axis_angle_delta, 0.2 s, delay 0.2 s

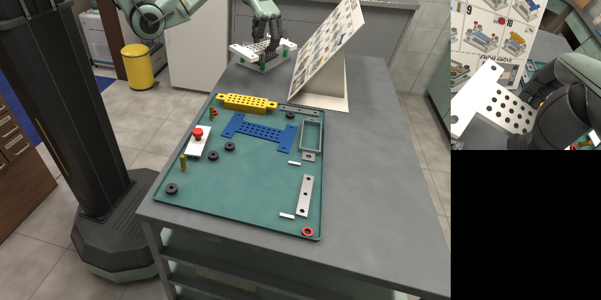R 521 282 1023, 1 -1 -100, 79 -61 1, 49, tips 19 21 149, 31 89 150, 8 89 150, -13 51 67. Camera 703 -604 1370, -24 70 -68, 94 34 1

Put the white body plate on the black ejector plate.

position: -1.5 9.8 -0.7; rotation: 0.04 0.05 1.00 9.3; gripper: 3.4; thumb: 0.1 2.0 -0.3; index: -0.1 -1.1 -0.2; middle: 0.0 -0.9 -0.2; ring: 0.0 0.0 0.0
